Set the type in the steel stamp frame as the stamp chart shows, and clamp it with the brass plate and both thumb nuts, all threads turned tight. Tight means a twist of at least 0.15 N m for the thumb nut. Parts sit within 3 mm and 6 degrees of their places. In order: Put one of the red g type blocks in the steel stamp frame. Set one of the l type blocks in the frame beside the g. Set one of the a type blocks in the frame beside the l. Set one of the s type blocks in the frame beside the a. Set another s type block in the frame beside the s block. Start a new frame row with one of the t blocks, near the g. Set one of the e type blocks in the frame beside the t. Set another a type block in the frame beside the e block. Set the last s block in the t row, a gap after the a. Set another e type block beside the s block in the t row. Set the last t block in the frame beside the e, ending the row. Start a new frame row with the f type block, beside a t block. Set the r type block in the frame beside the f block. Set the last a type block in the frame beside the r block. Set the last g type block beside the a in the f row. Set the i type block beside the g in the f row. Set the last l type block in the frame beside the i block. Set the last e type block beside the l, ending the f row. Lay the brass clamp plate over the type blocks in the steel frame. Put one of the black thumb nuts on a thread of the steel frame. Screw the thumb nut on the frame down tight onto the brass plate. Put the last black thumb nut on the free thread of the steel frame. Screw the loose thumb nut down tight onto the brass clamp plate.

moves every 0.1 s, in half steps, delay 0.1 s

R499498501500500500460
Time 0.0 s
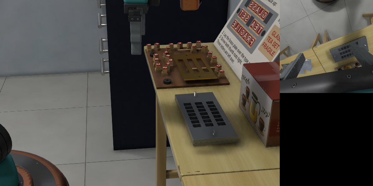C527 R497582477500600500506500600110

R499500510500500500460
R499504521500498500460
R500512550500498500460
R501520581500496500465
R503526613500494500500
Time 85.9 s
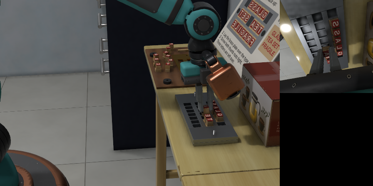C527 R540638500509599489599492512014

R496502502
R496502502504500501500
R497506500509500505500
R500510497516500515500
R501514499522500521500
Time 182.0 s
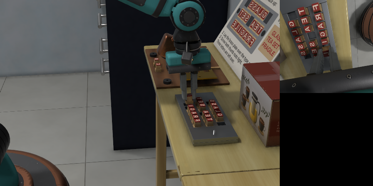C527 R530636513507599492401506487014

R499514501
R497506500498500496500
R494504500
R494504500503500503500
R497506500509500508500
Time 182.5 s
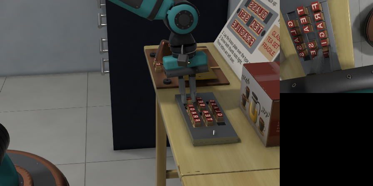C527 R530639513511599488401510487014

R500512500517500517500
R501518499522500521500
R501518499519500518500
hold
hold
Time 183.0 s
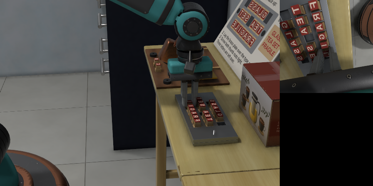C527 R530641513500600498401500488014

hold
hold
R497498503501500499510
R497498503501500499507
hold
hold
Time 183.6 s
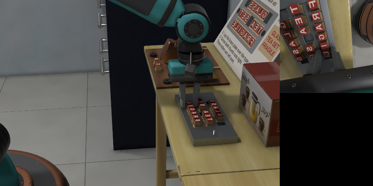C527 R530642513500600500401500488022

R500496500
R499482499
R499466501499498501500
R497446511499492501500
R495436528500484500500
R492438564500464500500
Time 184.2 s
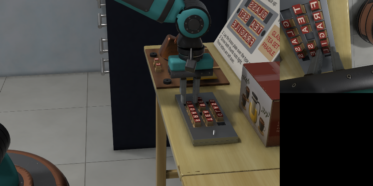C527 R530638513500600499401500486021

R486448599500442500503
R482458635500422500500
R479468653501410501500
R477476663501404501500
R478482669501402501500
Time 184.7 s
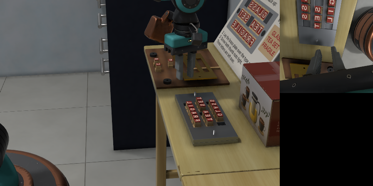C527 R528628533500600499414500449024

R478488672501402501500
R478494672501402501500
R478500669501402501500
R479506662503404500500
R482516638503418500500
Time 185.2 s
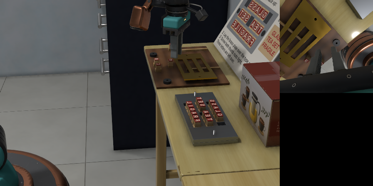C527 R524626567500600499466499406024

R484530607503436500500
R489540567501460501500
R494540536
R496528516500492500500
R499514504
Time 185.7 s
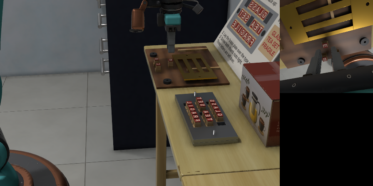C527 R521632588500600499507499400024

R497504500501498499500
hold
hold
hold
R500504497
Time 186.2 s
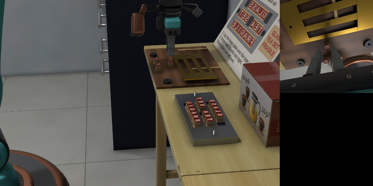C527 R521634589500600500509500400024

R500514497
R500528497
R500536497500502500500
R498536496
R498530496
